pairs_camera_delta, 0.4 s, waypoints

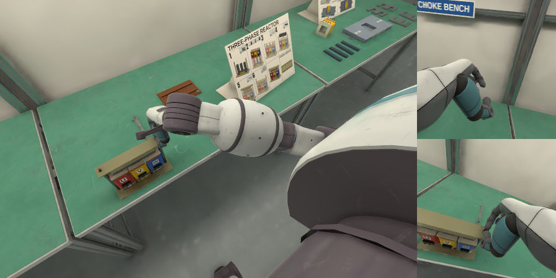R -167 -1 685, -17 61 77, -44 -75 49, 0, tips 27 46 134, 29 72 137, 9 56 79. L -790 20 414, 12 -24 96, 84 54 2, 18, tips 24 -31 134, 25 -86 135, 8 -54 93. Base. Camera 1500, 0 -55 -83

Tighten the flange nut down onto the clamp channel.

R: position x=-2 y=+1 z=+1 rotation rx=-0.1 ry=+0.3 rz=-0.1 thumb thumb_x=+0 thumb_y=+4 thumb_z=-2 index index_x=+1 index_y=-5 index_z=-2 middle middle_x=+0 middle_y=+0 middle_z=+0 | L: position x=+2 y=-1 z=-1 rotation rx=-0.1 ry=+0.0 rz=+0.1 grip=+1 thumb thumb_x=+0 thumb_y=+1 thumb_z=+0 index index_x=+0 index_y=+0 index_z=+0 middle middle_x=+0 middle_y=+0 middle_z=+0 | base forward=+0 left=+0 turn_left=+0.0
